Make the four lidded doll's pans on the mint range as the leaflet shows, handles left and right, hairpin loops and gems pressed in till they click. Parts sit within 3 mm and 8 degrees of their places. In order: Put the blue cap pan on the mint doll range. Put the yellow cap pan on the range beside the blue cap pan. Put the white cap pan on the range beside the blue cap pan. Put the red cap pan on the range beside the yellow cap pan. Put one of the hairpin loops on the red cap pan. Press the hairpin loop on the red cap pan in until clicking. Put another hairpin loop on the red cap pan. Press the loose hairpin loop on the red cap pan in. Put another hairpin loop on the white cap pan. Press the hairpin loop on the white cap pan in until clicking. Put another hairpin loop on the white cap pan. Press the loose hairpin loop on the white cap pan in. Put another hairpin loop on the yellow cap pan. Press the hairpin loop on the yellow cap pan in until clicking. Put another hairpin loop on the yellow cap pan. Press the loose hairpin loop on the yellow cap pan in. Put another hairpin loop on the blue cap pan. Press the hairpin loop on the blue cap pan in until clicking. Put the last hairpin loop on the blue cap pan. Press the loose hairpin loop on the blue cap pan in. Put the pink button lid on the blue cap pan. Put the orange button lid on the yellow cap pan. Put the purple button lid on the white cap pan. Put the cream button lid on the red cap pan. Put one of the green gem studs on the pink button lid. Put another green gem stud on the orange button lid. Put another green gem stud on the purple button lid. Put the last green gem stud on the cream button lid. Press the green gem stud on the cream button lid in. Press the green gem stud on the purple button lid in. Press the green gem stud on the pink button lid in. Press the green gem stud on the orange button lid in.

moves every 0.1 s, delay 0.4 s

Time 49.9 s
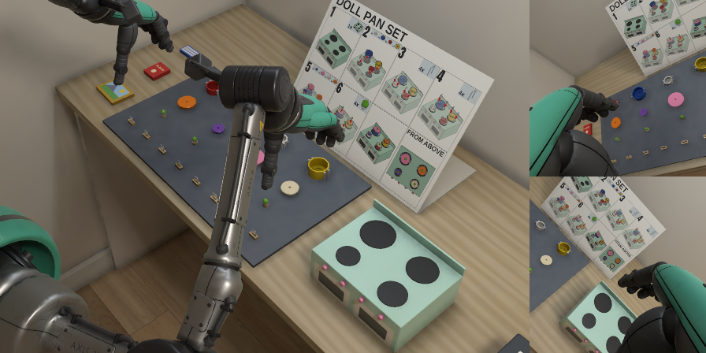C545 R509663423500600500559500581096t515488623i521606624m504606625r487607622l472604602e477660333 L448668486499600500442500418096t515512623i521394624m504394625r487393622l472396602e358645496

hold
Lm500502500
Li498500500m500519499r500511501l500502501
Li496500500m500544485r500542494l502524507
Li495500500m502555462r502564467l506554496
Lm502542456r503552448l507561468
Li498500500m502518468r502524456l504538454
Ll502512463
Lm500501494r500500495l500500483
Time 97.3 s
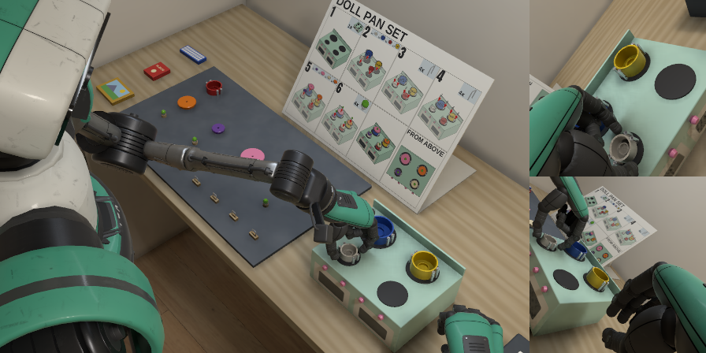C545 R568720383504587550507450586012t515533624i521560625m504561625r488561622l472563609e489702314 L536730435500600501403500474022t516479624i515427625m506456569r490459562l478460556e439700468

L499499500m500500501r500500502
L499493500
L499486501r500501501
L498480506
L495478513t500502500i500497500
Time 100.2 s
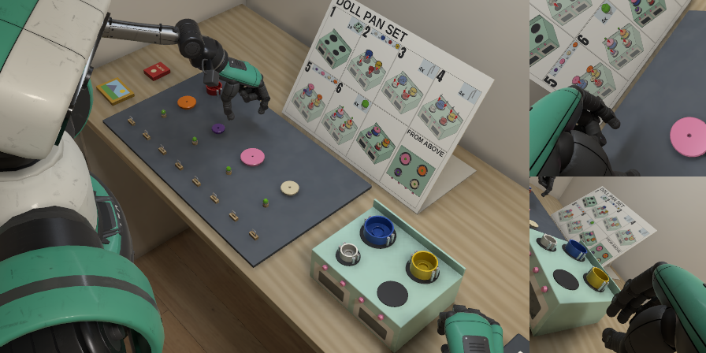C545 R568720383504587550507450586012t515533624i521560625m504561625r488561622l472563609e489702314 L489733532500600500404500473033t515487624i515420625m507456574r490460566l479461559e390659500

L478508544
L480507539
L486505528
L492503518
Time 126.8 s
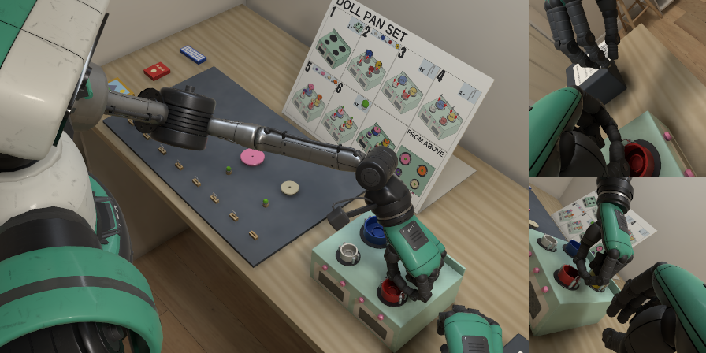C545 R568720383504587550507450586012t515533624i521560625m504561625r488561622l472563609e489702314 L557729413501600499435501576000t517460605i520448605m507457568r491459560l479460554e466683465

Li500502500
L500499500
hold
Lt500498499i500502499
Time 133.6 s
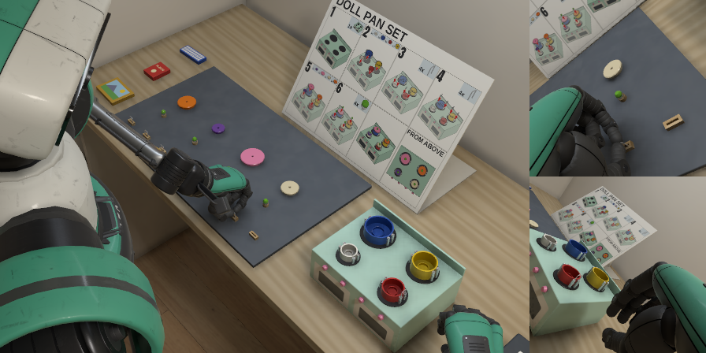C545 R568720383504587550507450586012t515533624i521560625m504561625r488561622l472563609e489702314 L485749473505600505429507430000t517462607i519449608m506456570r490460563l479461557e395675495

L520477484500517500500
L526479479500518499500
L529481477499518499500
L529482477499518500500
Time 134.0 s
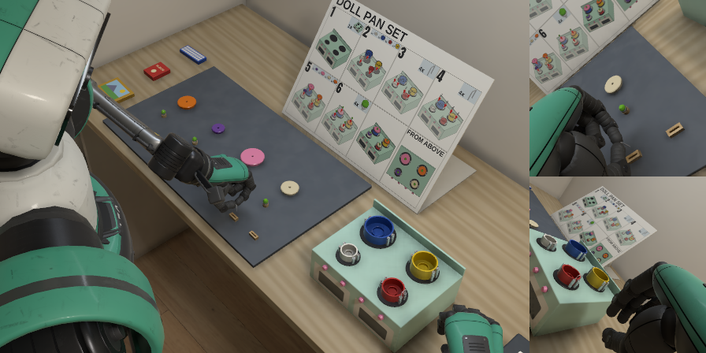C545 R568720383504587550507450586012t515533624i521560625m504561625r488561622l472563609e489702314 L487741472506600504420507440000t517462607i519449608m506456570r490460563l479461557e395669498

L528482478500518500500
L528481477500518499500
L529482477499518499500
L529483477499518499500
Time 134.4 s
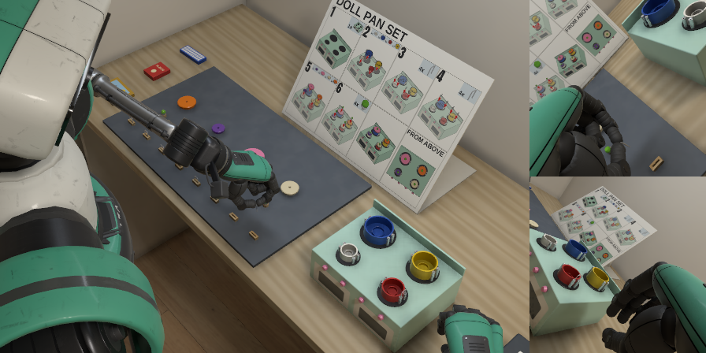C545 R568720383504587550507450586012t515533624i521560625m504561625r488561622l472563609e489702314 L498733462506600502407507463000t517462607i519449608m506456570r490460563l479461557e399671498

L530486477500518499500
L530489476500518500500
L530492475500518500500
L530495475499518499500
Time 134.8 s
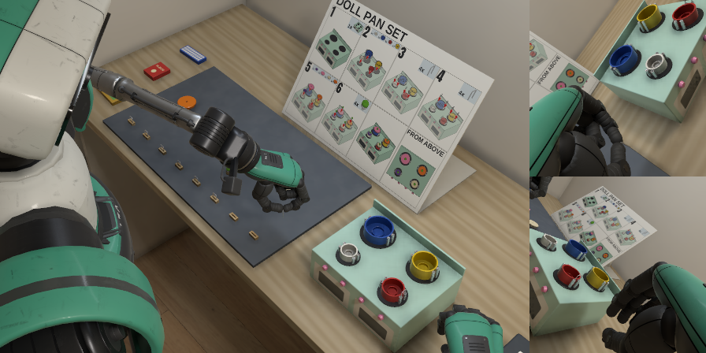C545 R568720383504587550507450586012t515533624i521560625m504561625r488561622l472563609e489702314 L511724451507600500400507493000t517462607i519449608m506456570r490460563l479461557e412679496

L531498475499518499500
L532499475500518499500
L532500475500518499500
L531500475500517499500
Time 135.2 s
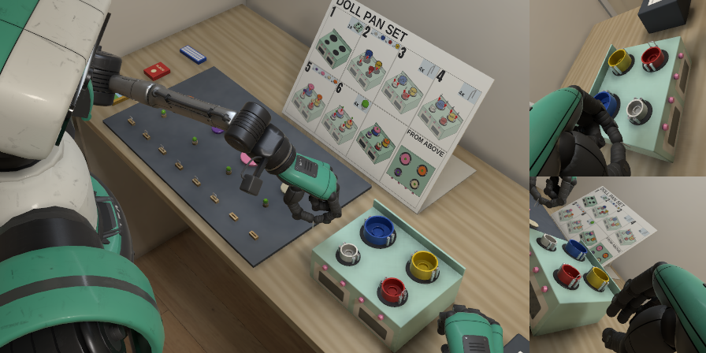C545 R568720383504587550507450586012t515533624i521560625m504561625r488561622l472563609e489702314 L523721442506600499402506517000t517462607i519449608m506456570r490460563l479461557e423683493

L530500475500517499500
L529501476499516500500
L524505481499514500500
L519510486500510499500
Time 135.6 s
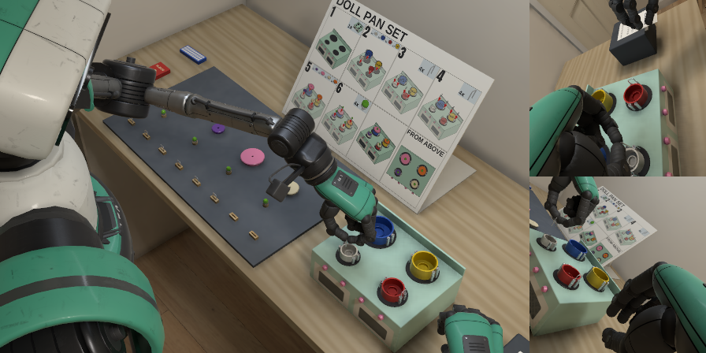C545 R568720383504587550507450586012t515533624i521560625m504561625r488561622l472563609e489702314 L537721431506600497410507543000t517462607i519449608m506456570r490460563l479461557e439685487

L510514492500506499500
L503513497
L500508500
L500503500
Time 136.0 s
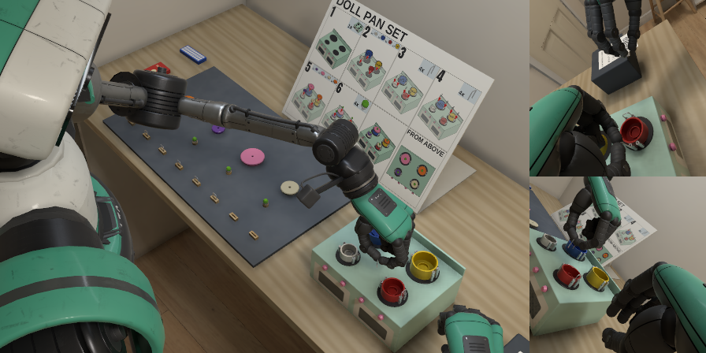C545 R568721383504587550507450586012t515533624i521560625m504561625r488561622l472563609e489702314 L548723421504600495422507563000t517462607i519449608m506456570r490460563l479461557e453684479

L500500500
hold
hold
hold
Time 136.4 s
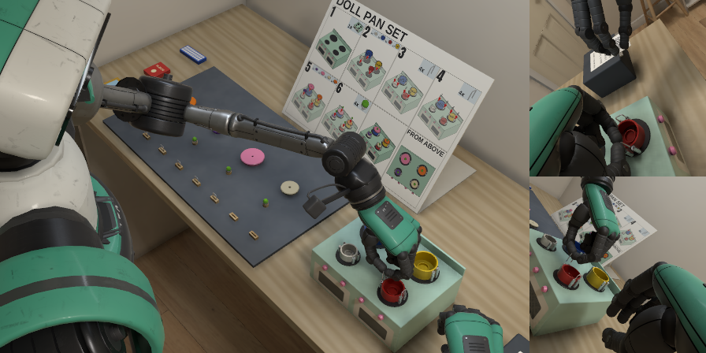C545 R568720383504587550507450586012t515533624i521560625m504561625r488561622l472563609e489702314 L550727420505600494425507565000t517462607i519449608m506456570r490460563l479461557e456685475

L500500500500500501500
hold
L500500499501501502500
L500500499501501502500
L500502500
L499504501500500501500
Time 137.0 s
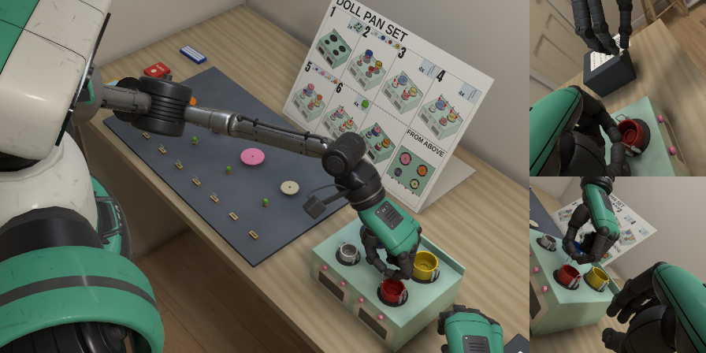C545 R568720383504587550507450586012t515533624i521560625m504561625r488561622l472563609e489702314 L550727420504600494424507565000t517462607i519449608m506456570r490460563l479461557e456685475

L499505500
L500504500
L500503500
hold
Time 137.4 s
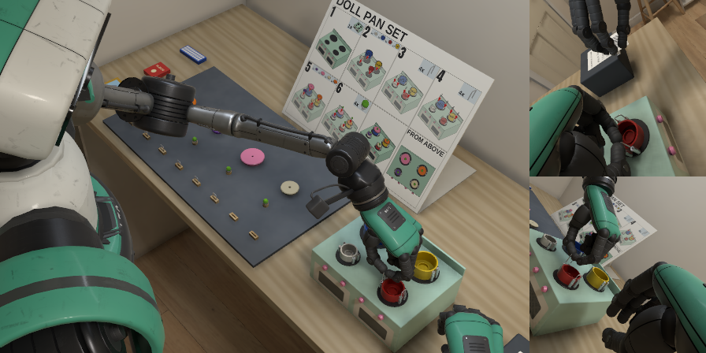C545 R568720383504587550507450586012t515533624i521560625m504561625r488561622l472563609e489702314 L550728420502600495425505566000t517462607i519449608m506456570r490460563l479461557e457685475

hold
hold
Lt500499500i500501500
Lt501500500i500501500
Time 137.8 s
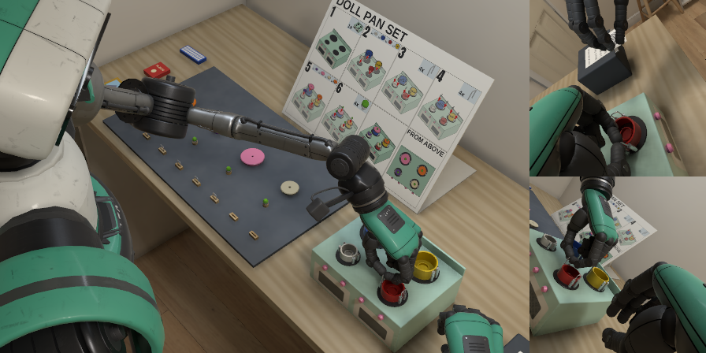C545 R568720383504587550507450586012t515533624i521560625m504561625r488561622l472563609e489702314 L550729420502600495425504566000t517462607i519449608m506456570r490460563l479461557e457685474

Lt500501500i500499500
Lt500502500i500498500
Lt500503500i500497500
hold
Lt500501500i499496500m500500501r500500501l500500501
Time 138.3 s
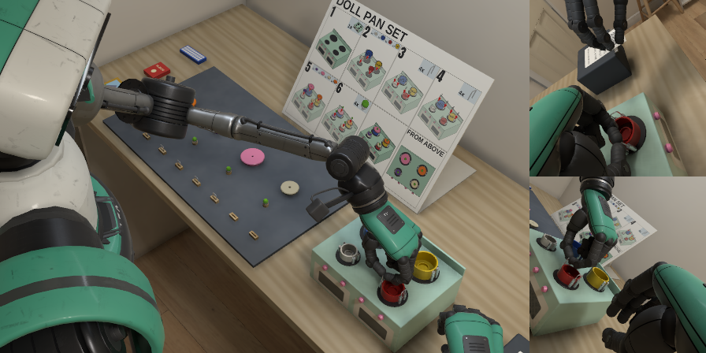C545 R568720383504587550507450586012t515533624i521560625m504561625r488561622l472563609e489702314 L550729420502600495425504566000t518462607i519448609m506456570r490460563l479461557e457685474

Lt500499499m500500502r500500502l500500502
L499499500
Lm500500502r500500502
L499500501t500499500i500500499m500500502
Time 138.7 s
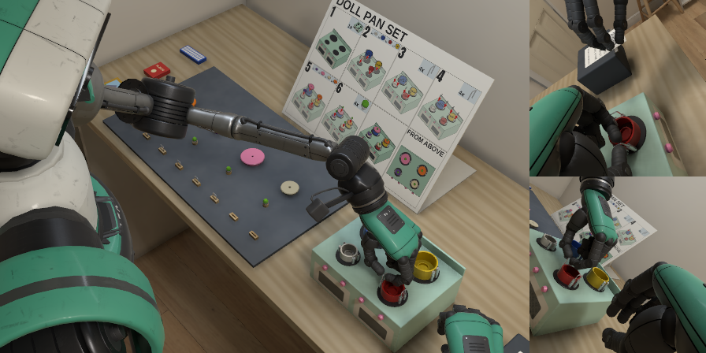C545 R568720383504587550507450586012t515533624i521560625m504561625r488561622l472563609e489702314 L550729420502600495425504566000t517465607i519445608m506456571r490460563l479461557e457685474

L499500501l501500501
L499499501r500500501
L499499501
L499498501
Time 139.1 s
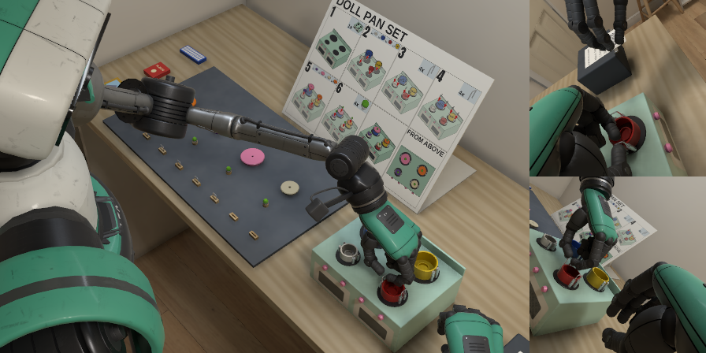C545 R568720383504587550507450586012t515533624i521560625m504561625r488561622l472563609e489702314 L550729420502600495425504566000t518464606i518443608m506456573r490460565l478461559e457685474

L499494500
L500493500501501500500t500496500i501505500
L500495501501502500500
L500497500501504500500t500496500
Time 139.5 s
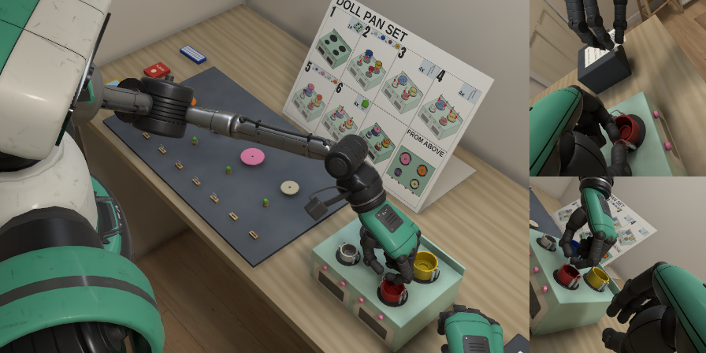C545 R568720383504587550507450586012t515533624i521560625m504561625r488561622l472563609e489702314 L550729420502600495425504566000t518463606i518443608m506456574r490460566l479461560e456685475

L500499501501504500500t500496500i500503500
L500500500501504501500t500499499i500502499
L500499500502504501500t501497497i501505497m500500498r500500498l500500498
L500499500502504500500t500498498i500503498m500500497r500500497l500500497
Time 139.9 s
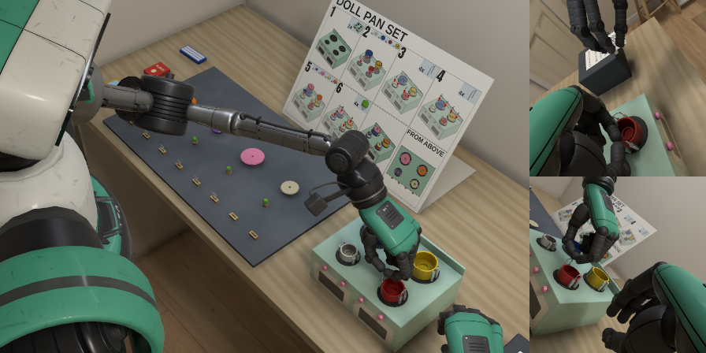C545 R568720383504587550507450586012t515533624i521560625m504561625r488561622l472563609e489702314 L549727420501600496426504568000t518460606i519447608m506456574r490460566l479461560e457684475

L500500501501504500500i500503499m500500497
L500500501501504500500m500500497r500500497l500500498
L500499500501503500500m500500497l500499498
L500499500501502500500r500499498
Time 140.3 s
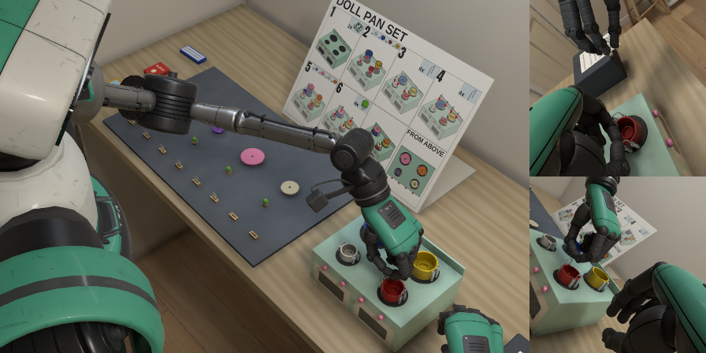C545 R568720383504587550507450586012t515533624i521560625m504561625r488561622l472563609e489702314 L550727421501600498431502572000t518459606i520448607m506456573r490460565l479461559e458683475

hold
hold
hold
L500502499t500498499i500502499
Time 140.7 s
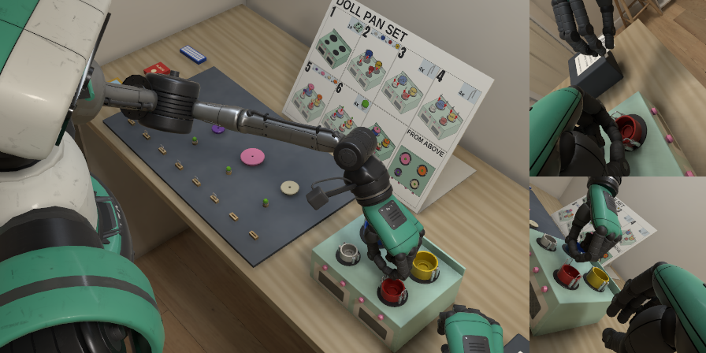C545 R568720383504587550507450586012t515533624i521560625m504561625r488561622l472563609e489702314 L549727421500600500435500576000t517460606i519448608m506456569r490460562l479460556e459683474

L500505499
L500506500
L500505501i501501499
L500506502t501499499e500498501
L499508502
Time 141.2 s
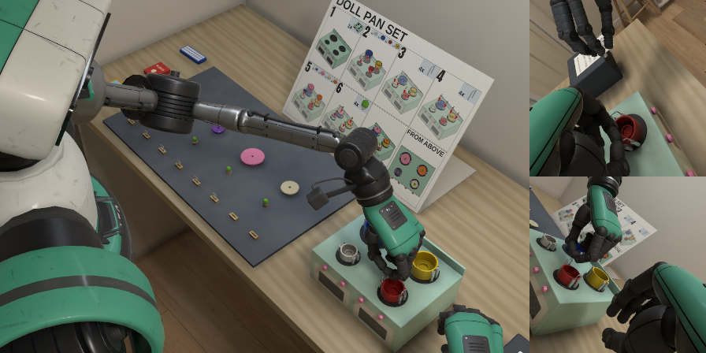C545 R568720383504587550507450586012t515533624i521560625m504561625r488561622l472563609e489702314 L550727421501600500435500576000t517460606i519448608m507456568r490459561l479460555e459683474

L499510502
L499511502
L499511502
hold
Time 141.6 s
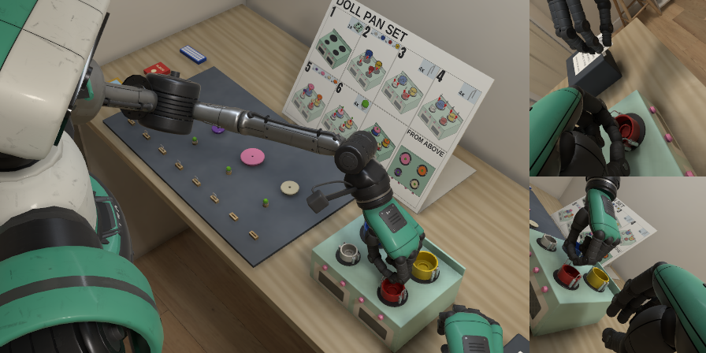C545 R568720383504587550507450586012t515533624i521560625m504561625r488561622l472563609e489701314 L550729421501600500435501576000t518460606i520449606m506456568r490459561l479460555e459682474

hold
L498509502
L498505501
L498500501
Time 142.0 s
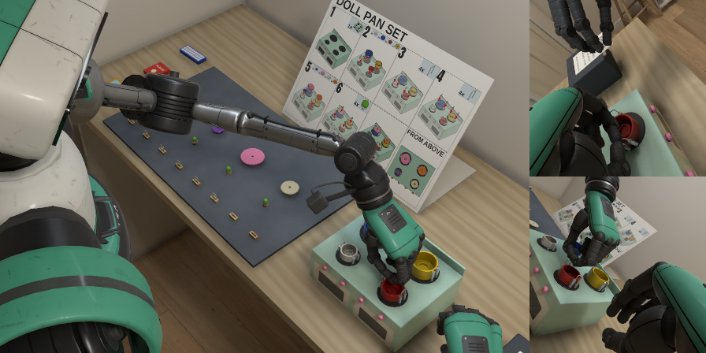C545 R568720383504587550507450586012t515533624i521560625m504561625r488561622l472563609e489701314 L550729421502600499435502576000t518461605i520449605m506456568r490459561l479460555e459683474

L499495500t500499500i500500502
L500492500
L500493500
hold
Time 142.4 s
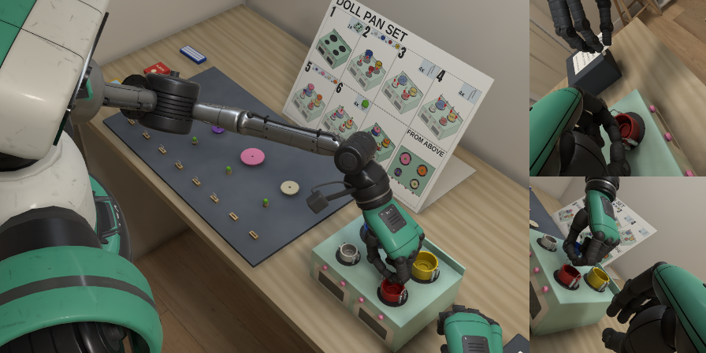C545 R568720383504587550507450586012t515533624i521560625m504561625r488561622l472563609e489702314 L550729421501600500435501576000t518460605i520449606m506456568r490459561l479460555e459683474

Lt500498499
hold
L500499500i500501499
L499495500500498500500t500501500i499499500m500500501r500500501l500500501
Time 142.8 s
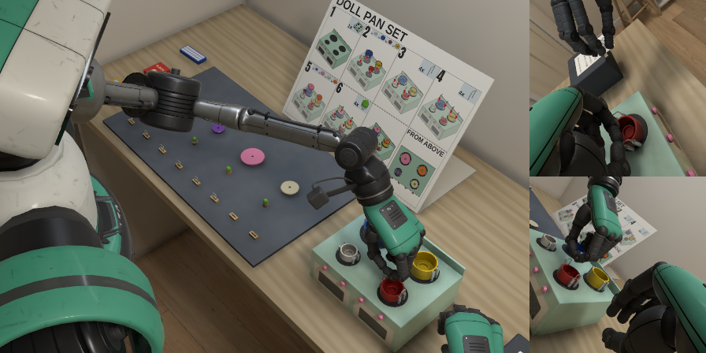C545 R568720383504587550507450586012t515533624i521560625m504561625r488561622l472563609e489702314 L550727421501600500435500576000t518460606i520448608m506456568r490459561l479460555e459682475

L496492502500495500500t500505500i499494500m500500504r500500502l500500502
L489493509500491500500t500508502i499491501m500500506r500502503
L481497516500488500500t500506501i499492501r500501503l500500502
L473499521499485499500i499495500
L467500525499482499500i499499500r500500502l500500501
L465500526500481500500
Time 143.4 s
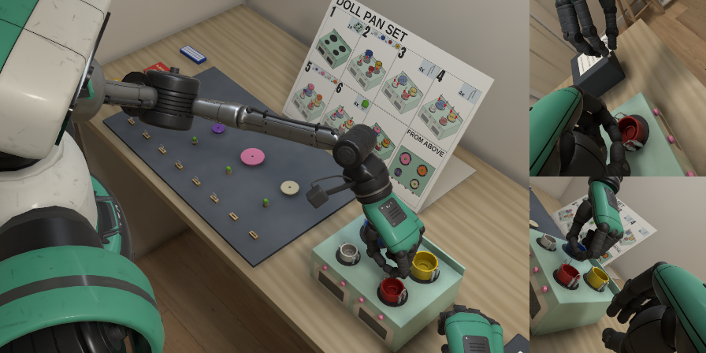C545 R568720383504587550507450586012t515533624i521560625m504561625r488561622l472563609e489702314 L549725421501600500432500574000t518461606i519446608m506456570r490459562l478460556e459682476

L466500526500481500500r500500501l501501502
L466501526500481500500
L466501527500481500500l500501501
L466503527500481500500
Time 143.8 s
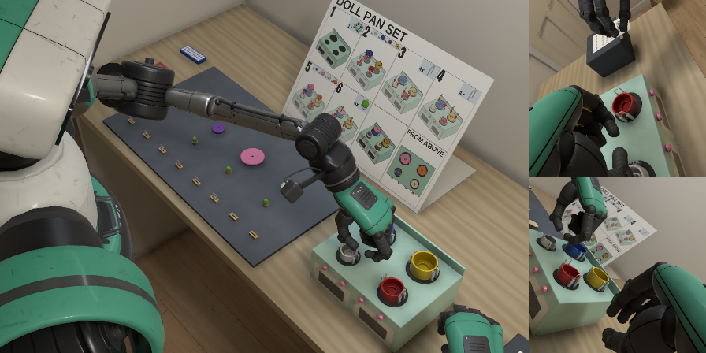C545 R568720383504587550507450586012t515533624i521560625m504561625r488561622l472563609e489702314 L538724430502600500417502556005t518467607i518438608m506456574r490460565l478460558e445683485

L466506526500481500500
L466509525500481500500e464483512
L467511525500481500500
L468513525500480500500
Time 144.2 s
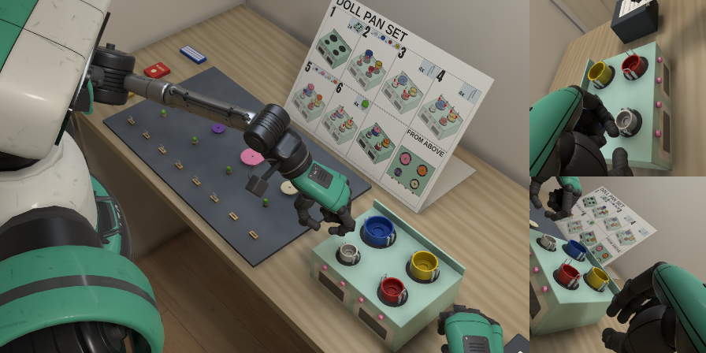C545 R568720383504587550507450586012t515533624i521560625m504561625r488561622l472563609e489702314 L524724442503600500405503530005t518468607i518439608m506456574r490460566l479461560e427681493

L468515525500480500500
L468516525500481500500
L467516525500481500500
L468515525500481500500
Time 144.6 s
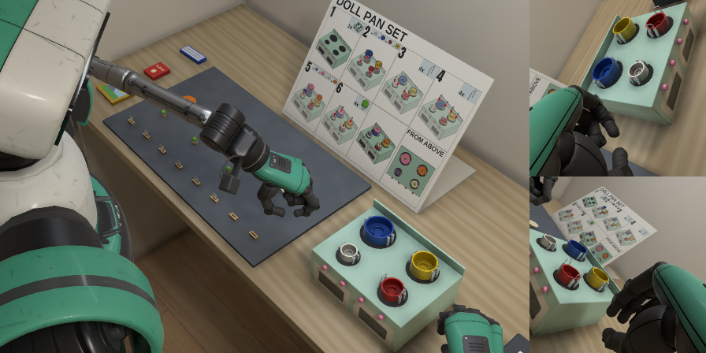C545 R568720383504587550507450586012t515533624i521560625m504561625r488561622l472563609e489702314 L509728453504600501400504502005t518468607i518439608m506456574r490460566l478461560e411674498

L468515524500481500500
L468515525500480500500
L467515525500480500500
L469514523500481500500
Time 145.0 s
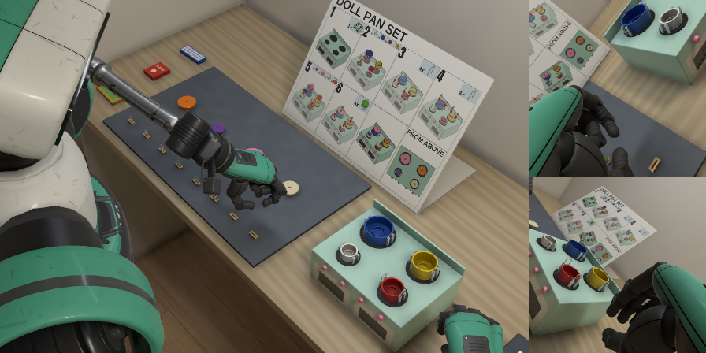C545 R568720383504587550507450586012t515533624i521560625m504561625r488561622l472563609e489702314 L495734464505600502404506473005t518468607i518439608m506456574r490460566l478461560e399665501

L472513521501483500500
L479510516501488500500
L487506510500492500500
L494503505
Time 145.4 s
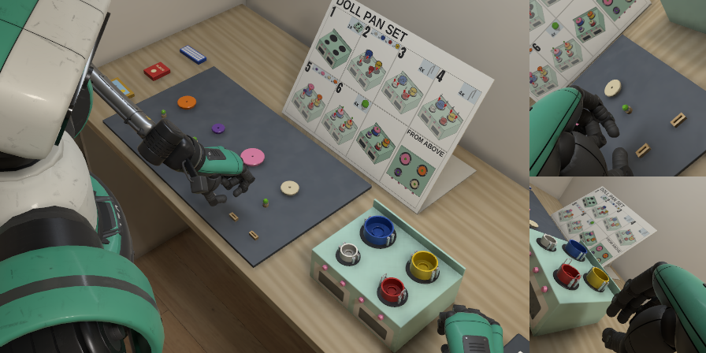C545 R568720383504587550507450586012t515533624i521560625m504561625r488561622l472563609e489702314 L481740475506600504416507446005t518468607i518439608m506456574r490460566l478461560e395655502

hold
hold
hold
L502501502
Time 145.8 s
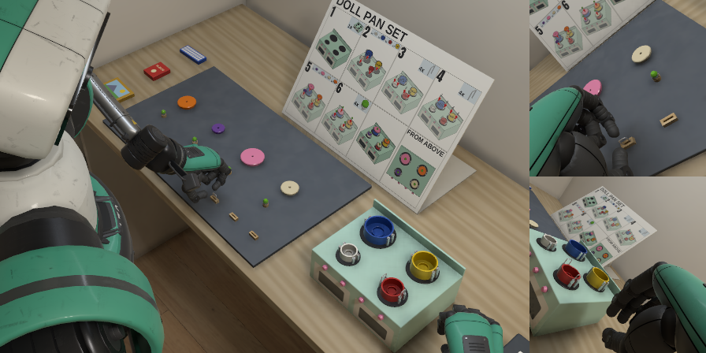C545 R568720383504587550507450586012t515533624i521560625m504561625r488561622l472563609e489702314 L472745482506600505428508431005t518468607i518439608m506456574r490460566l478461560e394650503

L504504504
L506508506
L507511506
L505511504
L502509502
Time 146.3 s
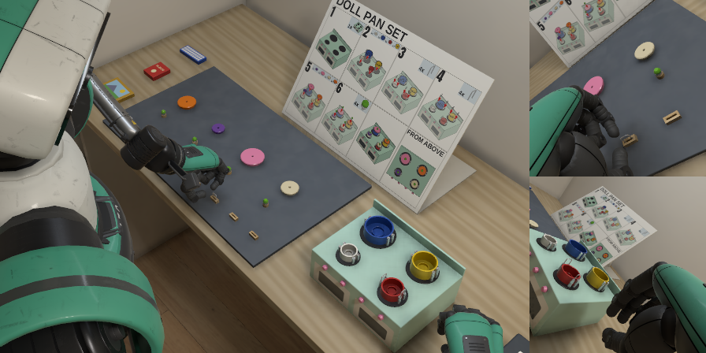C545 R568720383504587550507450586012t515533624i521560625m504561625r488561622l472563609e489702314 L472745482505600505428507431005t518468607i518439608m506456574r490460566l478461560e394650503

hold
hold
hold
Lt500495500i501505500
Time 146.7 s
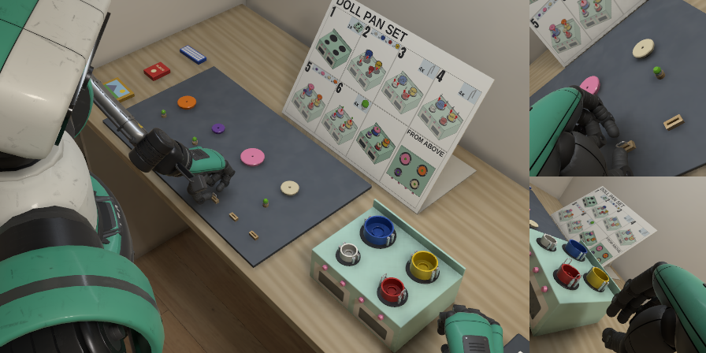C545 R568720383504587550507450586012t515533624i521560625m504561625r488561622l472563609e489702314 L475749485505600505428507431005t518468607i518439608m506456574r490460566l478461560e393655502

hold
Li501506500
Li500506500
Li500505500
Lt500499500i500504499
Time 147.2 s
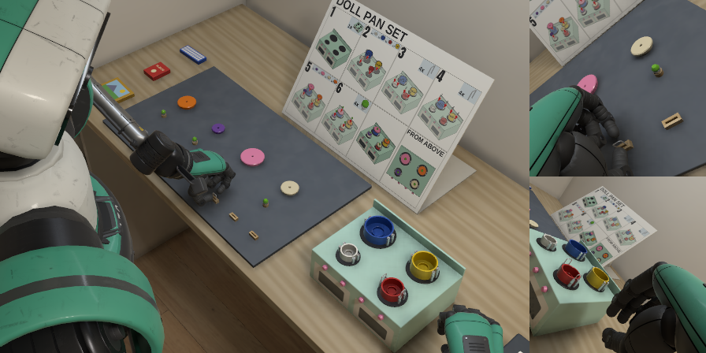C545 R568720383504587550507450586012t515533624i521560625m504561625r488561622l472563609e489702314 L475751485505600505428507431004t518467607i518440608m506456574r490460566l478461560e393657502

Lt500498500
Lt500500499
Lt500499499i500502499m500500498r500499499l501500499
Lm500500497r500499498l501500498
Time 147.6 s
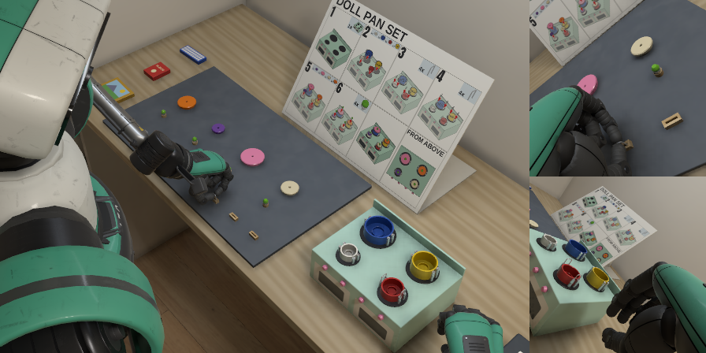C545 R568720383504587550507450586012t515533624i521560625m504561625r488561622l472563609e489702314 L475751485505600505428507431000t518463607i519447609m506456574r490460566l478461560e393657502

hold
Lm500500498r500500498l500499498
hold
hold
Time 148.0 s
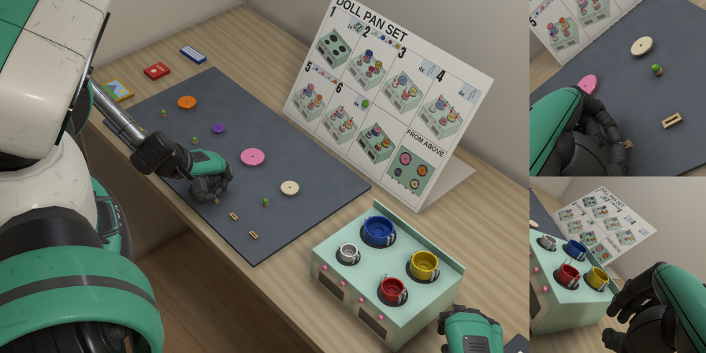C545 R568720383504587550507450586012t515533624i521560625m504561625r488561622l472563609e489702314 L475751485505600505428507431000t517462606i519448608m507456574r490460566l479461560e393657502

L500496500r499500499
L500492500
L500487500500503500500
L501483499500507500500
L506479495500512500500
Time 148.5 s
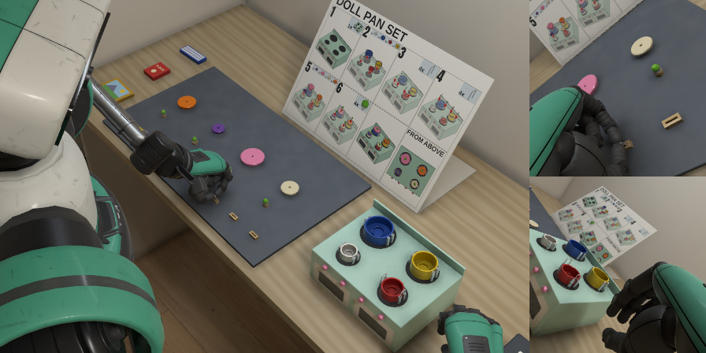C545 R568720383504587550507450586012t515533624i521560625m504561625r488561622l472563609e489702314 L475750485505600505428507431000t517462606i519449608m507456571r490460563l479460557e393656502

L513477490500515500500
L521480484500517500500
L526484479499518500500
L529485477499519500500
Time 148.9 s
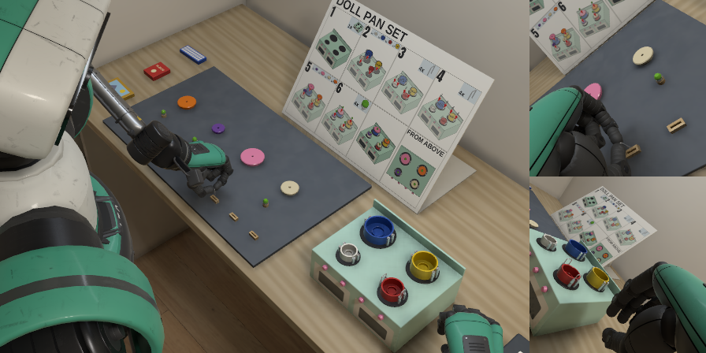C545 R568720383504587550507450586012t515533624i521560625m504561625r488561622l472563609e489702314 L475744484506600505424507436000t517462606i519449608m507456571r490460563l479460557e394650503

L530486476500519499500
L530486476500518499500
L530486477500518500500
L530486478500518500500
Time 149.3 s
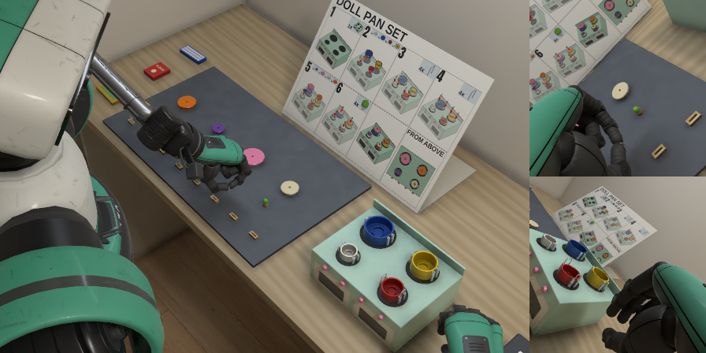C545 R568720383504587550507450586012t515533624i521560625m504561625r488561622l472563609e489702314 L484736477506600503410506458000t517462606i519449608m507456571r490460563l479460557e395647504

L529486477499518499500e518522497
L529486477499518499500
L530486476500518499500
L530487476500519499500
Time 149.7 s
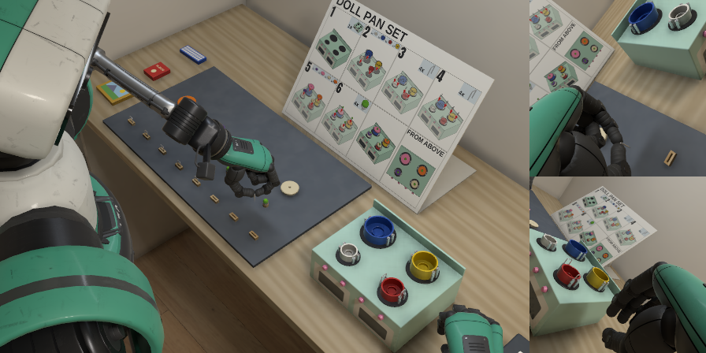C545 R568720383504587550507450586012t515533624i521560625m504561625r488561622l472563609e489702314 L499730465506600501401506487000t517462606i519449608m507456571r490460563l479460557e399662502

L529488477500519500500
L529491476500518500500
L530493476500518499500
L531495476499518499500
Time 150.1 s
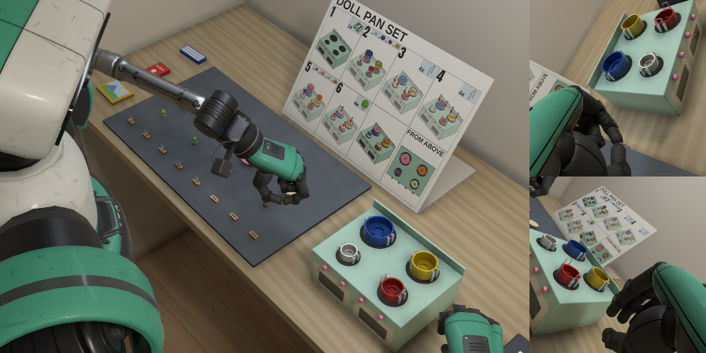C545 R568720383504587550507450586012t515533624i521560625m504561625r488561622l472563609e489702314 L510725456506600499401506511000t517462606i519449608m507456571r490460563l479460557e407669500

L531497475499518500500
L530499475500518500500
L528500477500517499500
L524505481500514499500t501498499
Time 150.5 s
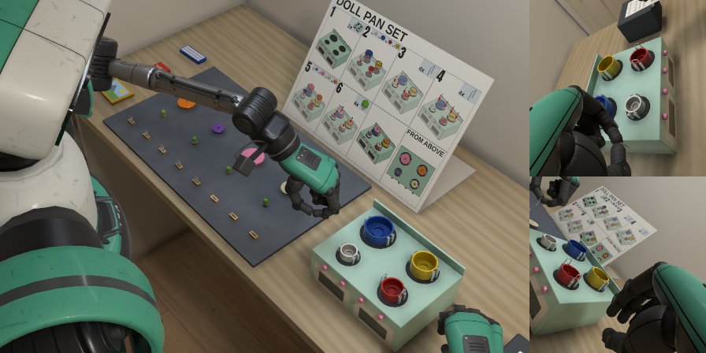C545 R568720383504587550507450586012t515533624i521560625m504561625r488561622l472563609e489702314 L523721446505600497408506538000t517462606i519449608m507456571r490460563l479460557e422677497

L518511485500510499500
L510514492500505499500
L503514497500502500500
L500509500
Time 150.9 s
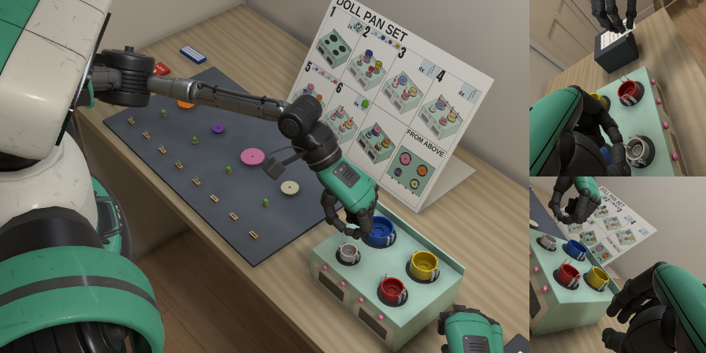C545 R568721383504587550507450586012t515533624i521560625m504561625r488561622l472563609e489702314 L536721435504600495421506561000t517462606i519449608m507456571r490460563l479460557e439681490

hold
L500500500500500499500
hold
hold
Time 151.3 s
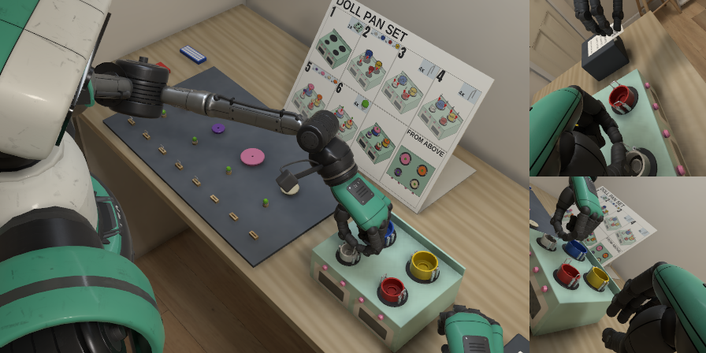C545 R568720383504587550507450586012t515533624i521560625m504561625r488561622l472563609e489702314 L539727432503600495426506567000t518462606i519449608m507456571r490460563l479460557e445683485

hold
L500499500499501499500
L500500500
L500501500499501500500
L500501500498502500500
